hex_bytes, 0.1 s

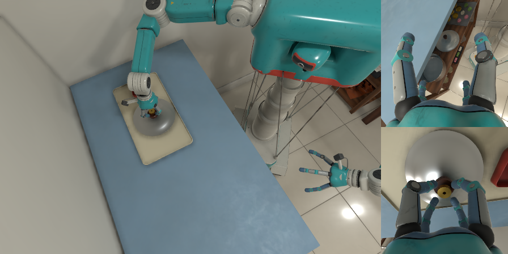R -226 893 496, -1 100 1, 49 0 87, 40, tips 0 -27 123, 26 0 123, 0 27 123, -27 0 123. L 404 898 215, -72 61 33, 17 -31 93, 126, tips 0 73 123, 73 0 123, 0 -73 123, -73 0 123. Base. Camera 965, -5 91 42, 100 6 0

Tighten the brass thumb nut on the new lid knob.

7FF803808800800800BDD80081A8007E78008008007E6800821800800800800800800800800000800800800800800800800800800800800800800800800
